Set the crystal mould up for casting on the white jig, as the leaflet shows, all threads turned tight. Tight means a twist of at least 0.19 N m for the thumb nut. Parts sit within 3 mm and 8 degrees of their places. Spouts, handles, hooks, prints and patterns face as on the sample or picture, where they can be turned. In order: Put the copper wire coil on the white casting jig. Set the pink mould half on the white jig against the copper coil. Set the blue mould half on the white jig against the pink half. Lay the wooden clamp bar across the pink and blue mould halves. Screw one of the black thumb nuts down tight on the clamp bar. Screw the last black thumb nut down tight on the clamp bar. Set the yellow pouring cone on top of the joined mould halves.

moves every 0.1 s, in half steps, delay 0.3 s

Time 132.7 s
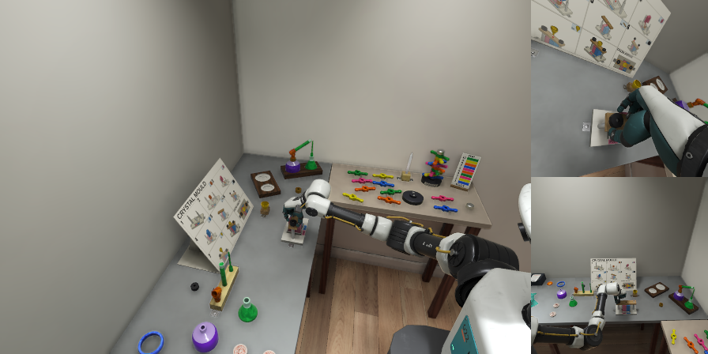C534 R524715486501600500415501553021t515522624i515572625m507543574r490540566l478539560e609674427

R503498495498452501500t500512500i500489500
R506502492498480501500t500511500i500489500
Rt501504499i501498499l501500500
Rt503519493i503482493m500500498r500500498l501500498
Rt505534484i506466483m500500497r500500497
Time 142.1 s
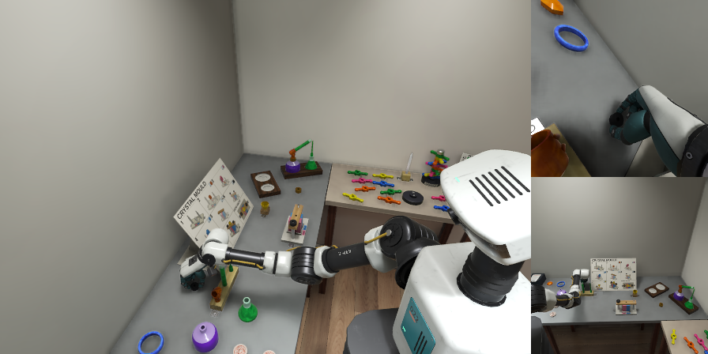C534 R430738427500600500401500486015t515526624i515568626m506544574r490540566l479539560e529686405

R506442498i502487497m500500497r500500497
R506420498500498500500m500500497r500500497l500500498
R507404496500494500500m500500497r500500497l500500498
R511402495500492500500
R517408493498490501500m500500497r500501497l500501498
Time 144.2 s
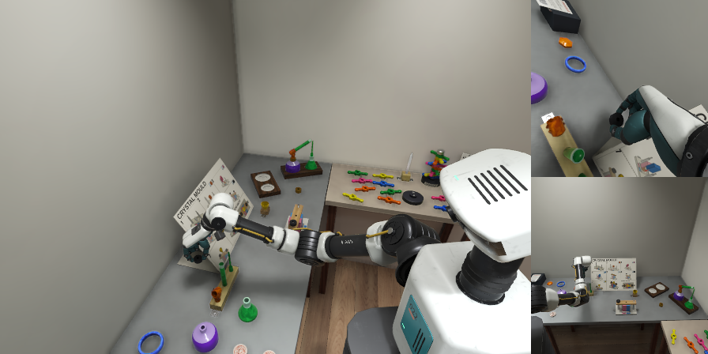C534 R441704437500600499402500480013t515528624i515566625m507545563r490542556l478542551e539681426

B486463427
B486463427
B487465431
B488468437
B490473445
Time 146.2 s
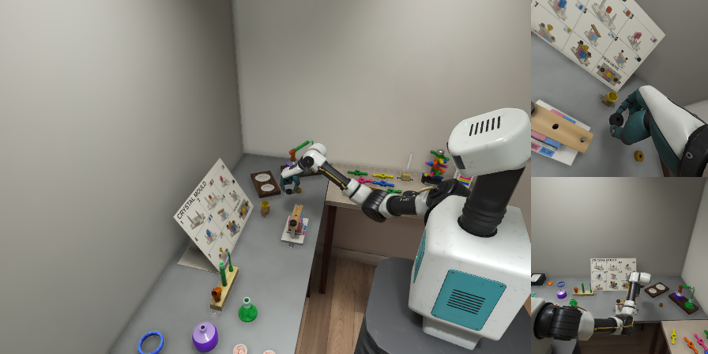C534 R522704525499600499403499526013t515528624i515566625m507545563r490542556l478542551e601681469

R537512459502450499500
R535512460500452500500
R527508468500462500500
R517504479500474500500
R509502487500486500500
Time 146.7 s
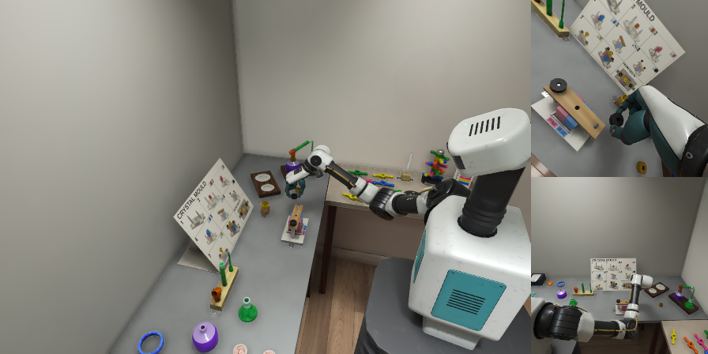C534 R529708518500600500400500492013t515528624i515566625m507545563r490542556l478542551e611681472

hold
Rt502513496r500501500
hold
hold
R501502496
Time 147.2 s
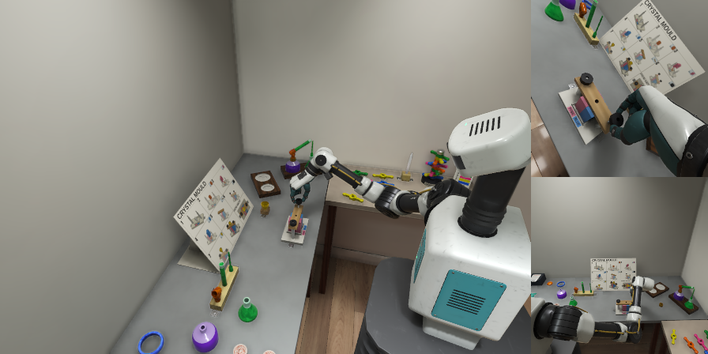C534 R532710514500600500403500475013t515528624i515566625m507545563r490542556l478542551e613681472

R501508496498498501500
R501512496
R499514496500500500500
R499514496
R501512496
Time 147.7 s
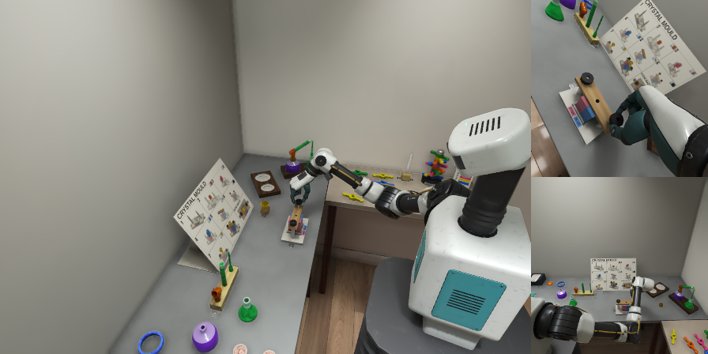C534 R532711514500600499403500474013t516528624i515566625m507545563r490543556l478542551e613681472

R501506498
hold
hold
R501498496500514500500
R501498496500534500500
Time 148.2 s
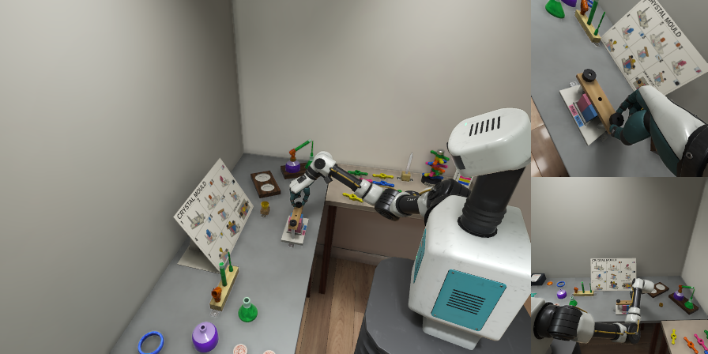C534 R532714514500600500403499475013t516528624i515566625m507545563r490543556l478542551e613682471

R501498498500564500500
R501498498500586500500
R501498496500602500500
R501498496500610500500
R501498498500614500500
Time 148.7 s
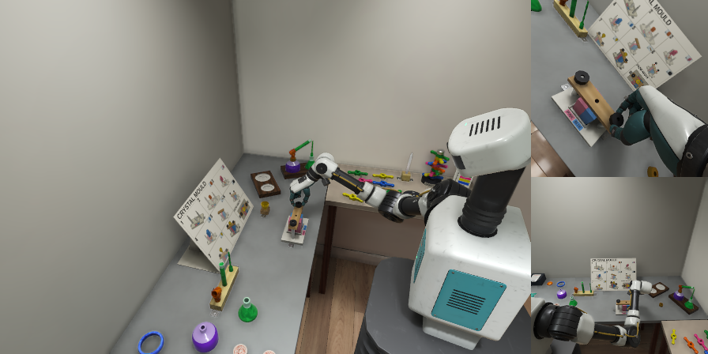C534 R532714514500600500400500498013t515528624i515566625m507545563r490543556l478542551e617685469

R501498498499614498500
R501498496499610498500
R501498496499600498500t500510498i501489497
R496496493501566498500t500504499i500496499
R494496491t500499500i500501500
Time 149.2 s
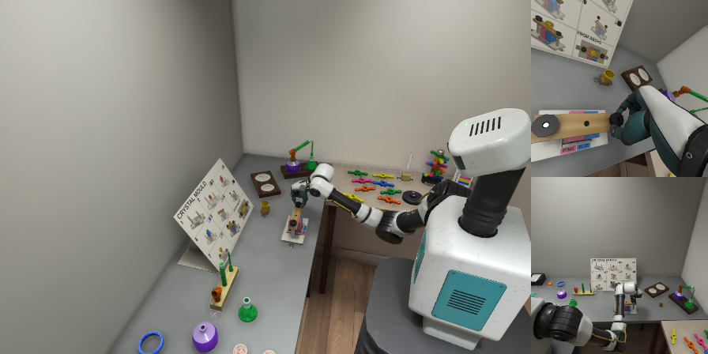C534 R532714514499600499447500585013t516528624i515566625m507545563r490543556l478542551e604698450

R502496483499500498500t501497500i500502500
R514496476500490500500t502496500i501502500
R526498481500486500500t501497500
R536498488500484500500
R536498488498484499500i501490499
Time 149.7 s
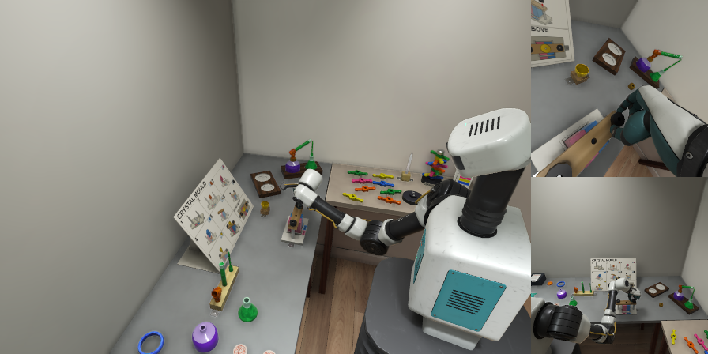C534 R532714512500600500480500598018t515526624i514573626m507545563r490543556l478542551e597699444

R529498484498484499500i501489499
R513498480500484500500i501489498
R502496477500484500500i501492498
R489496476500484500500
R480496478500484500500i501497500
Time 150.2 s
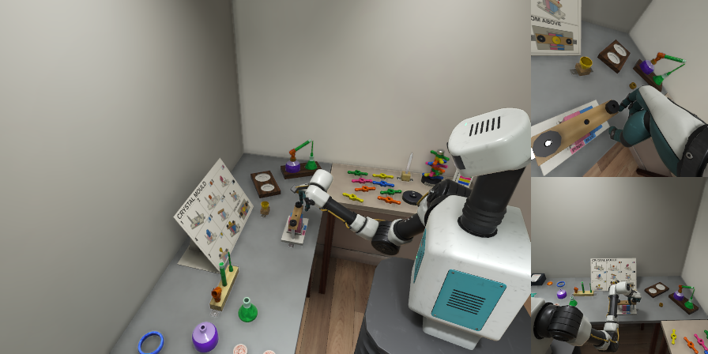C534 R539714509500600499467501595019t516524624i515571626m507545563r490543556l478542551e608701447

R471498483500484500500i501500501
R468498490500484500500i500504501
R470498498500484500500i500506501
R479498506500484500500i500506501
R492498515501484502500i499505501
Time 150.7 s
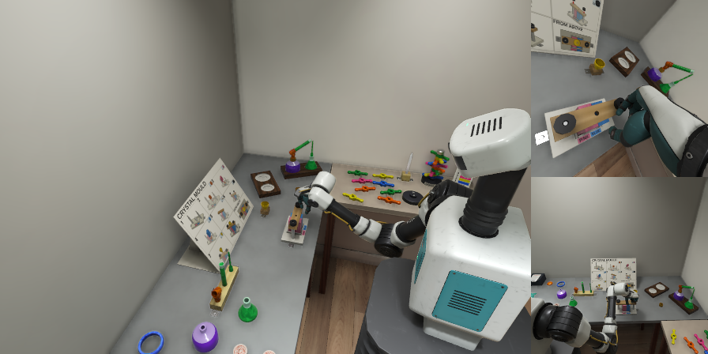C534 R535714504500600500455500589015t516524624i516563624m507545563r490543556l478542551e605702444

R501496520501484502500m500499502r500499502l500499501
R514496523500486500500t499499500m500499505l501498503
R524496527500486500500i499503500m500499505
R536498528500486500500i498503500r500500502
R544498524501486498500l500500502
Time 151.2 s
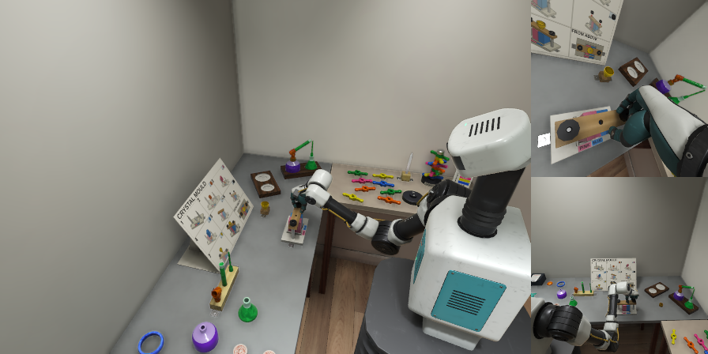C534 R531714507500600499442500581017t516524624i516569625m507544564r490542557l478541552e607699449

R542498510499486498500i498492499r500500502
R532498498500486500500i499490499
R519496487500486500500i500492499r500499501
R507496480500484500500i501497500m500500502r500499502l501500501
R497496474500484500500i500501500r500499503l501499502
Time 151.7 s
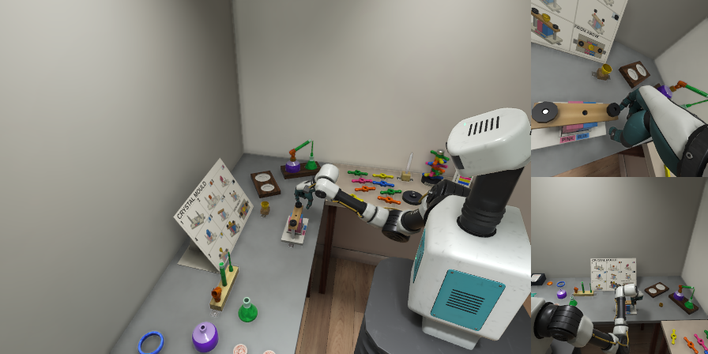C534 R538714513500600499433501574022t515523624i514576626m507544568r490542560l478540555e619695457

R490498472500484500500i501501501m500500502r500500502l500500502
R480498470500484500500m500500502r500500502l500500502
R472498474500484500500i500505501
R471498485498484501500i500507501
R474500497498484501500i500508501
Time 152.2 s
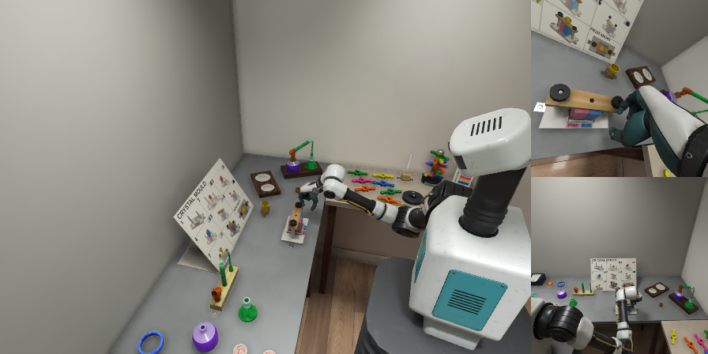C534 R541714508500600500422500563017t515523624i515566625m507543570r490541563l478540557e625695458

R482500511500484500500
R491498519500484500500i500502500
R501496527500484500500i499499500m500500501
R509494533501486502500i499499500
R520496536502486499500i498498499
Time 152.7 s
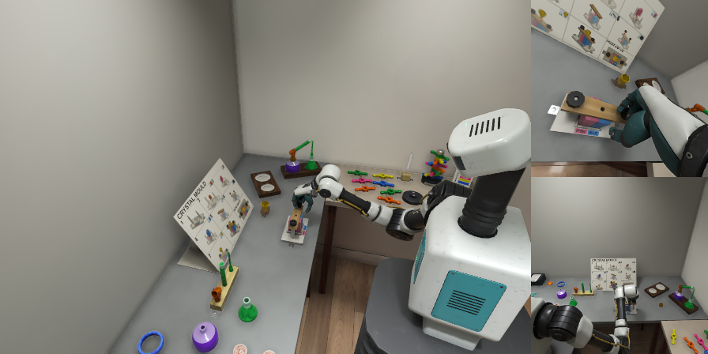C534 R534715506500600499415501552020t515523624i516573626m507543572r490541564l478540558e621695458

R528498536502486499500t500500501i498493499
R529498523500486500500i499490498
R528496511500486500500i500488498
R524496496500486500500i501490499
R517496485502484499500i501493499
